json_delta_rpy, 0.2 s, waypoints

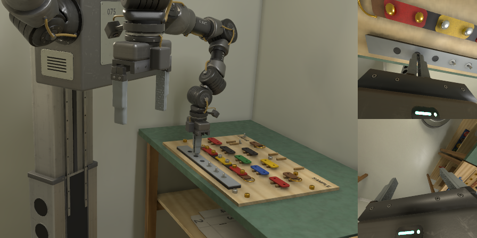R 485 -407 425, 0 0 -100, 0 100 0, 110. L 158 420 50, 0 0 -100, 82 -57 0, 5. Base. Camera 941 -1050 627, -49 83 -27, 85 52 5

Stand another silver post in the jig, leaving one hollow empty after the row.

{"right": {"position": {"x": 0.1, "y": 0.0, "z": 0.0}}, "left": {"position": {"x": -0.7, "y": -0.3, "z": -0.9}, "rotation": {"roll": -0.1, "pitch": -0.4, "yaw": 0.1}, "grip": 0.00}, "base": {"forward": -0.2, "left": 0.0, "turn_left": 0.0}}
